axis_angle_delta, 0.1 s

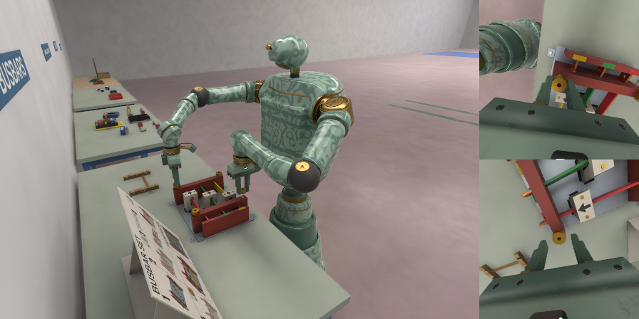R 561 -115 982, 0 0 -100, 15 99 0, 46. L 354 93 973, 0 0 -100, 100 4 0, 26. Base. Camera 785 874 1532, -43 -79 -43, -88 48 -2

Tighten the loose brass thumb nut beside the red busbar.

right position: 0.0 0.0 0.0
left position: 0.0 0.0 0.0; rotation: 0.05 0.12 0.99 0.8; gripper: 1.6
base: 0.0 0.0 0.0
